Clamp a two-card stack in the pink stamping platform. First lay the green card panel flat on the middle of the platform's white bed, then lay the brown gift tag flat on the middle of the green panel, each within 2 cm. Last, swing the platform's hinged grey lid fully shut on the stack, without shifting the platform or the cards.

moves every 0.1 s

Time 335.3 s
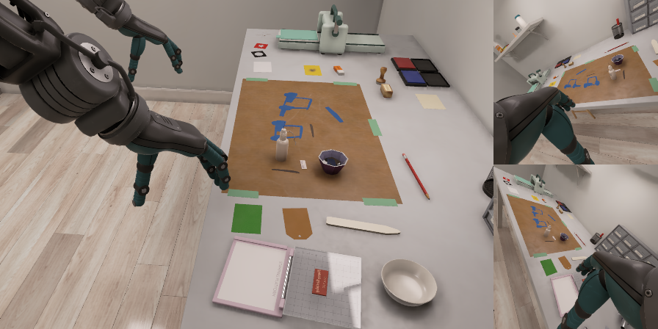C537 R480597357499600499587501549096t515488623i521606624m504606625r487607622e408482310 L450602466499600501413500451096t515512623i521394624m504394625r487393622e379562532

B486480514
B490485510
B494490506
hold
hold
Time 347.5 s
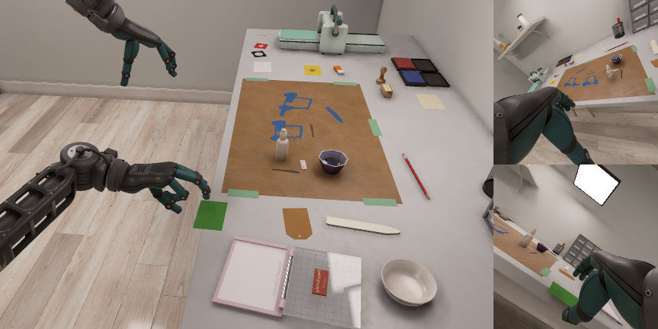C537 R475642399564577494576436494061t515511624i524587626m506588625r490540566e394613317 L448602462499600501414500449096t515512623i521394624m504394625r487393622e374562524

R499507501499501490500t500513500i500488500m500488500
R498508501500500490500t500510500i500488500m500488500
R498508500499500490500t500508500i500488500m500488500
R499508499499501490500t500502500i500489500m500488500
R499507500499501490500t500503500i500494500m500495500
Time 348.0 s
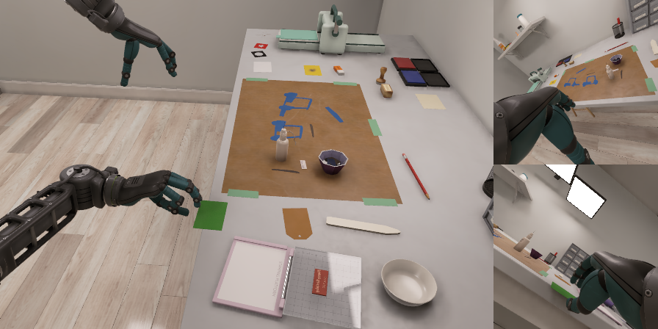C537 R475645399577563492562422494026t515527625i524568626m506568625r490540566e394614319 L448602462499600501414500449096t515512623i521394624m504394625r487393622e374562524

R499507501499500490500t501500500i500499500m501500500
R499508500499501490500t501506499i499497499m500498499r500500499
R499508500499501490500t500500499i500499500m500499500
R499508500499501491500t500505499i500496499m500497499
R502505500500500494500t500509498i499494499m500495499r500500497
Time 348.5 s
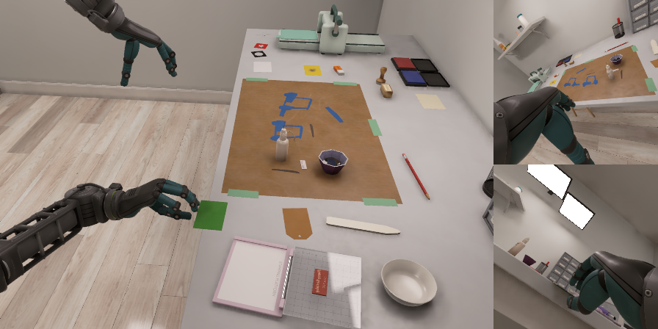C537 R475648399587548490548413495020t515530624i524564625m506566625r490540566e395616323 L448602462499600501414500449096t515512623i521394624m504394625r487393622e374562524

R505502499500500497500t501512497i499493498m500494498
R506501499t500496501i500503501m500501501r500500501
R506501499
R505501500500500499500
R506501500
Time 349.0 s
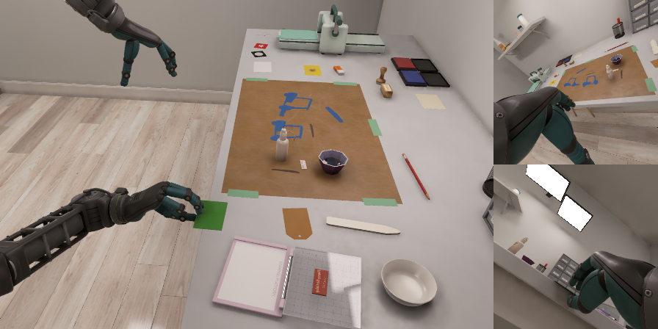C537 R478649399589544490544410495018t515531624i523564626m506564625r490540566e397616324 L448602462499600501414500449096t515512623i521394624m504394625r487393622e374562524

R506501500
R506501499
R506501499500500499500
R506500499
R505500500
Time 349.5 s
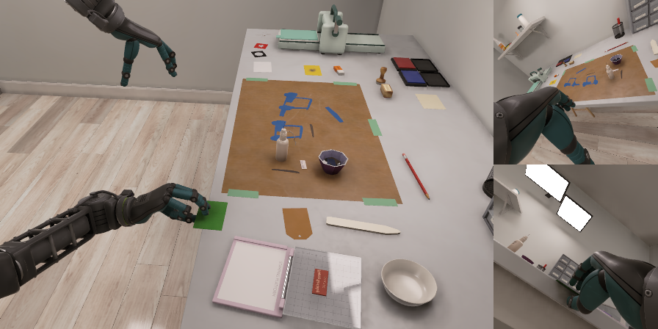C537 R481650399590543490543410495019t515530624i523564626m506564625r490540566e399617325 L448602462499600501414500449096t515512623i521394624m504394625r487393622e374562524

R505501499
R503501499500500499500
hold
hold
R503500500
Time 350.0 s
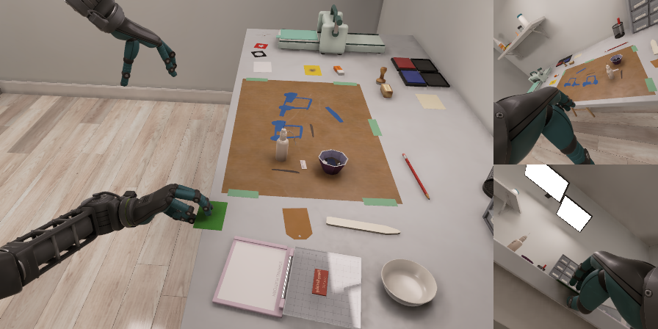C537 R482650399590542490542409495019t515530624i523564626m506564625r490540566e399617325 L448602462499600501414500449096t515512623i521394624m504394625r487393622e374562524

R504500500
Rt500499501
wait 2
R505500499
R504500499t500506500i500494500m500495500
R500500500
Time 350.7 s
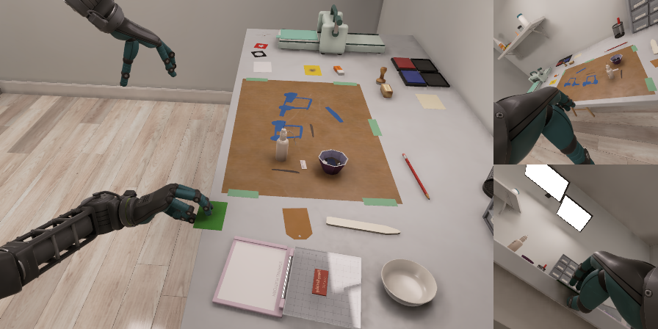C537 R482650399590543490542410495019t515529625i523564626m506564625r490540566e399617325 L447602462499600501414500449096t515512623i521394624m504394625r487393622e374562524

R496500500t500507500i500494500m500495500
Rt500508499i500494500m500495500
R498500500t500507499i500494500m500495500
R499500500t500506500i500494500m500495500
Rt500505500i500498499m500494500
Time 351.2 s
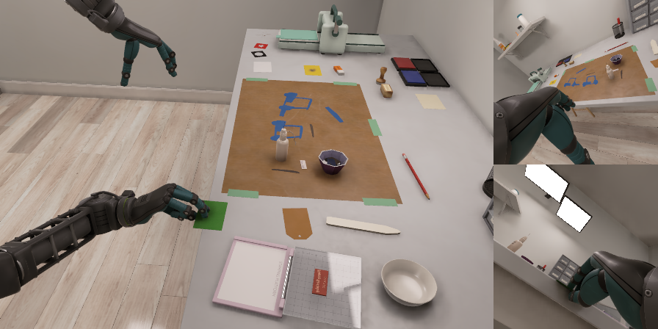C537 R481650399590542490542409495001t515539625i524555627m506555626r490540566e399617325 L448602462499600501414500449096t515512623i521394624m504394625r487393622e374562524

Rt501503499i499495498m500498499
Rt501510496i498493497m499496497r500501498
Rt502517492i498491496m499493495r500500497
R500498500t502518492i498492496r500500497
R500493500t502517493i498492496m500495497r500500497
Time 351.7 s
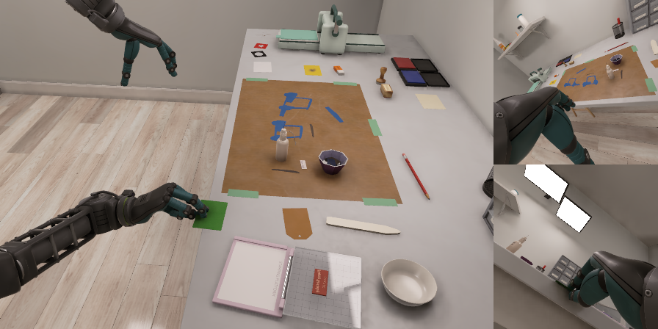C537 R481649399590542490541409495000t515540624i524551626m506552624r490540563e399617325 L448602462499600501414500449096t515512623i521394624m504394625r487393622e374562524

R500488499499500501500i498493496m500496498r500500497
R501484499r500500497
R505481499
R509481498t502514495r500501497
R513485493
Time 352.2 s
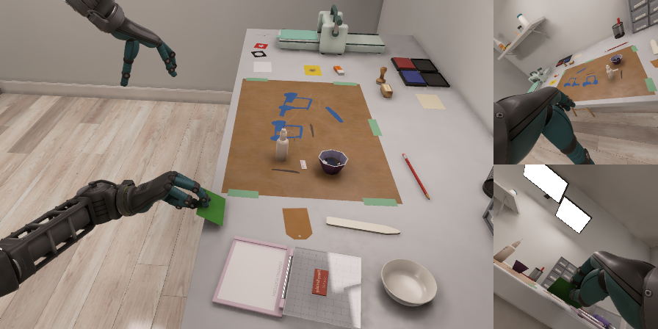C537 R483641398590543490542410495000t515542623i524552625m506553625r490541559e399615322 L448602462499600501414500449096t515512623i521394624m504394625r487393622e374562524

R515489490
R510494493i498491497m499493497r500501499
hold
R500500500
Rr500501499
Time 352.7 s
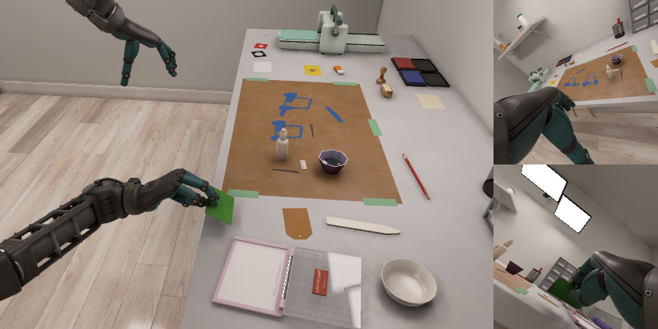C537 R487638396590542490542409496000t515542623i524552626m506553625r490542557e401614319 L448602462499600501414500449096t515512623i521394624m504394625r487393622e374562524

R502500497
R509498483501503502500
R517497467502506504500
R521496459501506505500
R522496459501506505500e506486479
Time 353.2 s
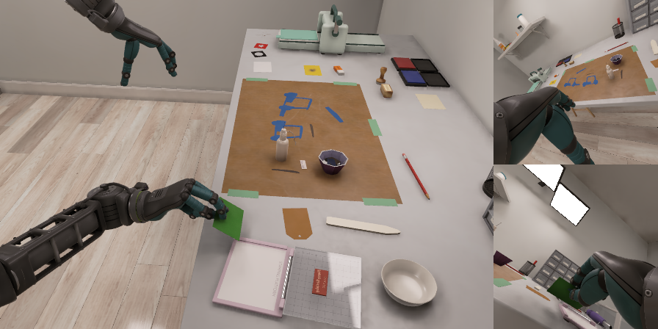C537 R492637386588546486545411492000t515542624i524552626m506553625r490543556e402610314 L448602462499600501414500449096t515512623i521394624m504394625r487393622e374562524

R521497460502507505500
R521499460502507505500
R520504461501507506500
R519508464501506505500
R512509478501504503500
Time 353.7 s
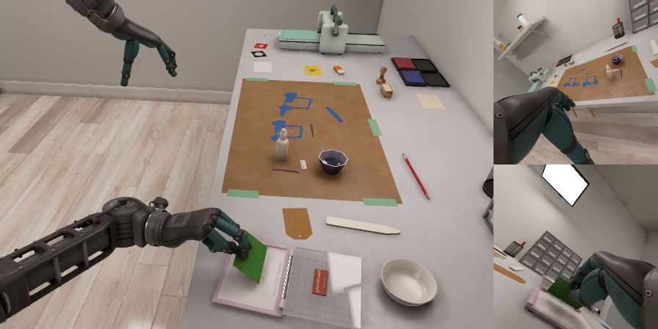C537 R504639362580556477553417483000t515542624i524552626m506553625r490543556e403604305 L448602462499600501414500449096t515512623i521394624m504394625r487393622e374562524

R504507493
R499504500
hold
R500500500
hold
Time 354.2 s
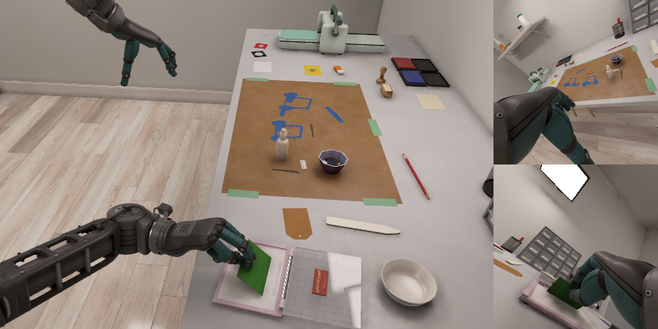C537 R505640360579556476554417482000t515542624i524552626m506553625r490543556e403604306 L448602462499600501414500449096t515512623i521394624m504394625r487393622e374562524

Rt501510496i498493497m500495497
Rt500503499i499498499m500498499
Rt500499500i500501500m500501500
Rt500497500i500503500m500503500
Rt500495500i500505500m500505500
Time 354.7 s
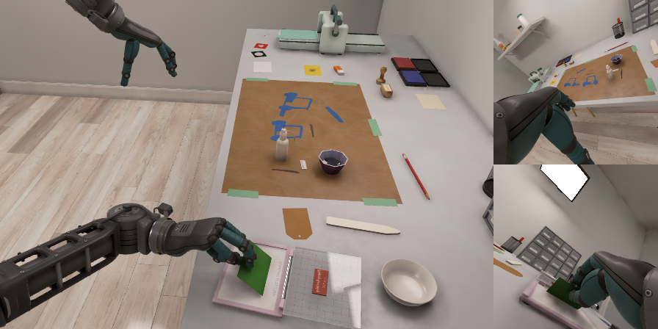C537 R505640360579557476554418482000t515540624i524554626m506556625r490543556e403604306 L448602462499600501414500449096t515512623i521394624m504394625r487393622e374562524

Rt500491500i500510499m500508500r500498504
Rt500493501i500508500m500506501r500499505
Ri500504500r500499505
Rr500499506
R498500501
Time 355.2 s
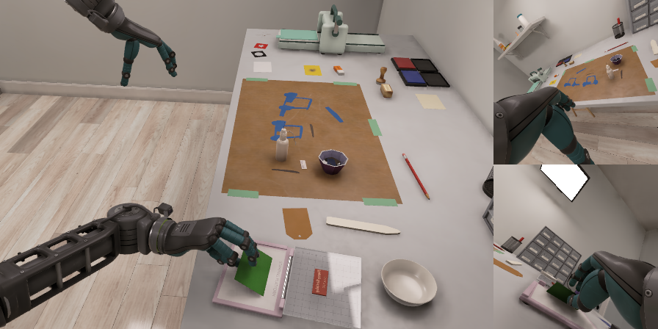C537 R505640360579556476554417482016t515532625i524562625m506562626r490541564e403604306 L448602462499600501414500449096t515512623i521394624m504394625r487393622e374562524

R495499501r500499504
R492499502
R491499502
R490499502e498498498
R489499503e498498497
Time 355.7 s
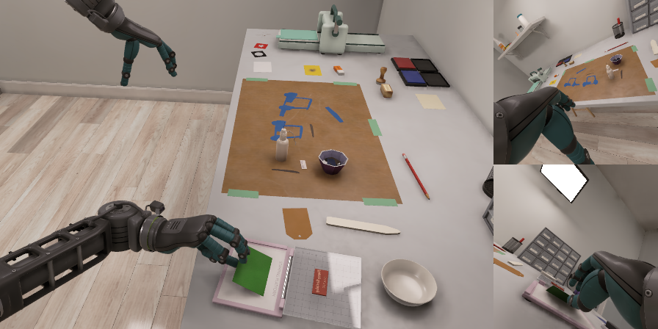C537 R500640361579557476554418482016t515532625i524562625m506562626r490540566e402604305 L448602462499600501414500449096t515512623i521394624m504394625r487393622e374562524

R487496503
R486494504
R490495502
hold
R500500500
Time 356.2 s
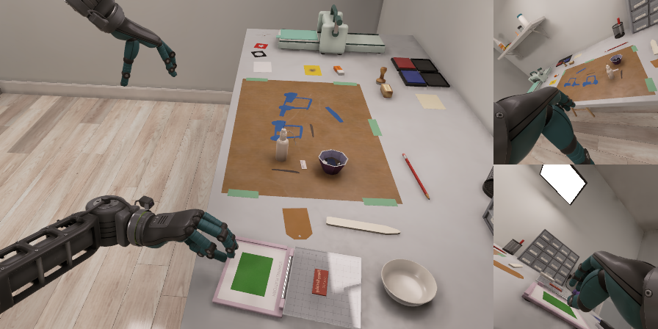C537 R495638362579557476554418482016t515532625i524562625m506562626r490540566e400603304 L448602462499600501414500449096t515512623i521394624m504394625r487393622e374562524

hold
hold
hold
R500492509501497507500
R501484518502494515500
R503484523502493518500
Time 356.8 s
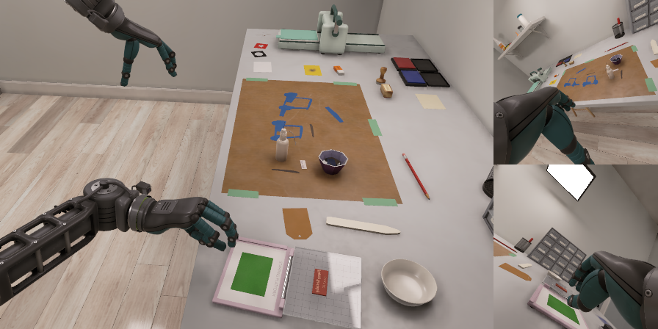C537 R495634368571568481566426484016t515532625i524562625m506562626r490540566e401602302 L448602462499600501414500449096t515512623i521394624m504394625r487393622e374562524

R505490526502493517500
R507497527502493517500
R508501527502493518500e520502509
R510504526502493518500
R511506524503493517500
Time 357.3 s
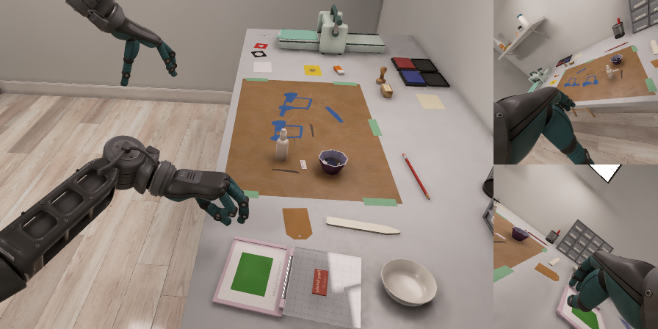C537 R499635382547588492587452492016t515532625i524562625m506562626r490540566e409603307 L448602462499600501414500449096t515512623i521394624m504394625r487393622e374562524

R511509524503492518500
R511510524502492518500
R513511523502493518500
R512511521503494516500
R507507513502496510500
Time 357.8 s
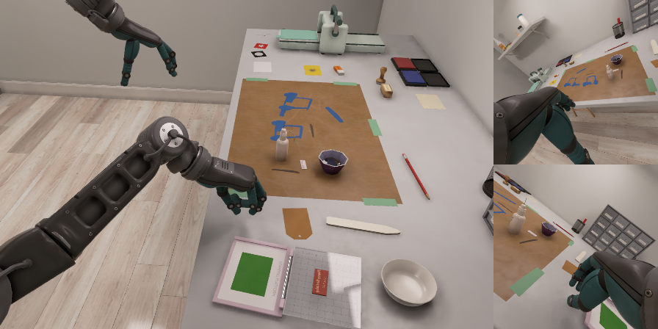C537 R504641395519598500598481502016t515532625i524562625m506562626r490540566e421605316 L448602462499600501414500449096t515512623i521394624m504394625r487393622e374562524

hold
hold
hold
Rt501500500i500501500
Rt515506499i501513502m501505501r500500501
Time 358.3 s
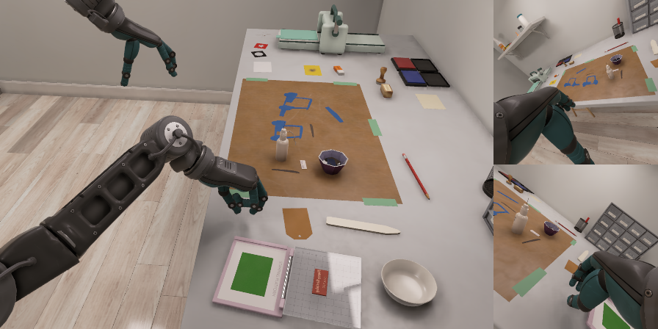C537 R504641395518598500598482503016t516532625i524563625m506563626r490540566e422605317 L448602462499600501414500449096t515512623i521394624m504394625r487393622e374562524

Rt539522491i503542498m501521505r500499515
Rt547540476i503560487m500562497r497525547
Rt533551462i501558474m498572484r493577546
Rt502552457i499535478m497559474r493597515
Rt490534471i499516486r496572485
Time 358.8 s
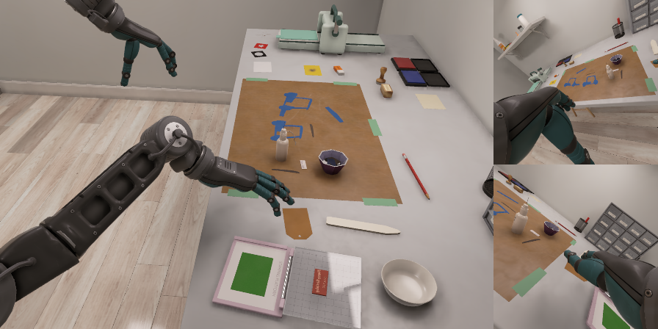C537 R504641395518598500598482503035t569588586i527635605m505641614r484611619e422605317 L448602462499600501414500449096t515512623i521394624m504394625r487393622e374562524

Rt489515489i500508492m499512489r499529483
Rt493504499m500505494r500510491
R501502500r500506494
R504513500t498501500
R508525500
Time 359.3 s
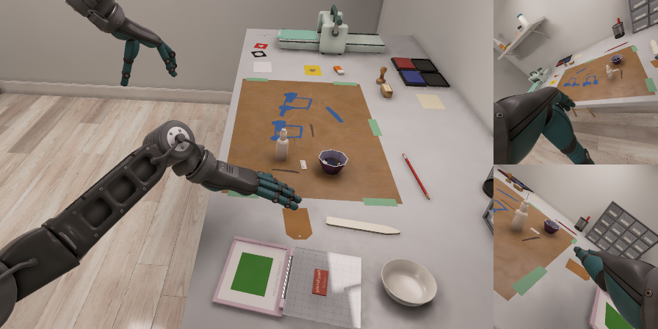C537 R505645395518598500598482503029t556604575i527643597m504654602r482645598e421606317 L448602462499600501414500449096t515512623i521394624m504394625r487393622e374562524

R509530500t501500500e501503505
R509529500t499500500
R506523499
R502516500t497501500
R500511500t501500500
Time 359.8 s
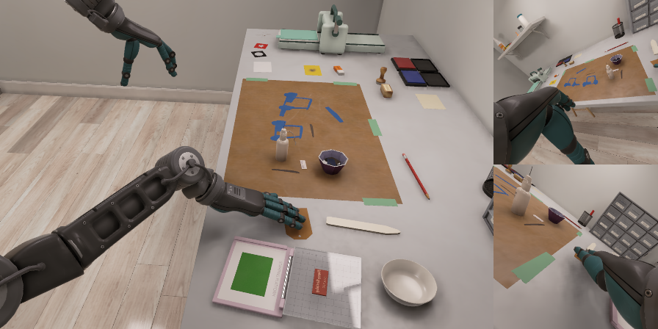C537 R508658395518598500598482503029t555604574i527643597m504654601r482645598e421608320 L448602462499600501414500449096t515512623i521394624m504394625r487393622e374562524

R500507500t501500500
Rt502499500
R500501500m500499501
Rt499500500
hold
R499500500m500498502
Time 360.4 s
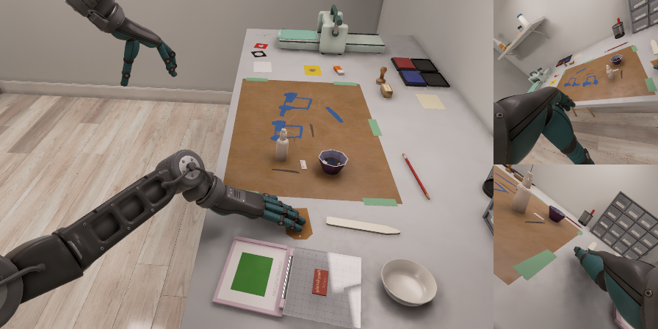C537 R508659395518598500598482503030t555604574i527643597m504654601r482645598e421608320 L448602462499600501414500449096t515512623i521394624m504394625r487393622e374562524

R493501501
R486501503500501501500m500498502
R480501504m500498502
R477501504500502501500m500498503
R474501505
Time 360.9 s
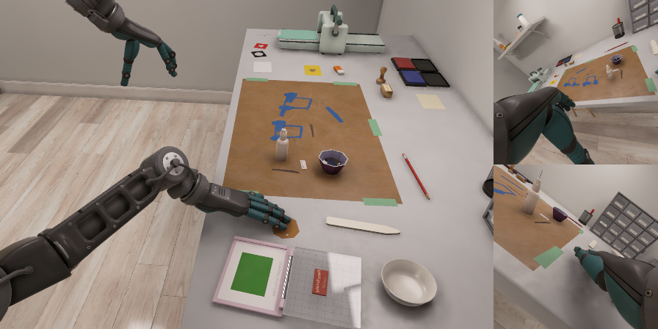C537 R499659397518598500598482500030t555604574i527643597m504654601r483645598e417609320 L448602462499600501414500449096t515512623i521394624m504394625r487393622e374562524

R472501505500502500500
R471501505500502500500
R470501506500502501500
R470501506500502501500e488503499
R470502506500502501500
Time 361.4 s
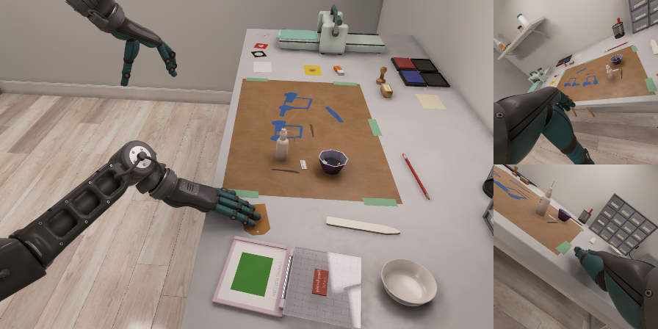C537 R484658399518598500598482497030t555604574i527643597m504654601r483645598e408612319 L448602462499600501414500449096t515512623i521394624m504394625r487393622e374562524

R470502505500502501500
R471502505500502501500
R473501505
R476501505499501501500m501497504
R479502504499502501500
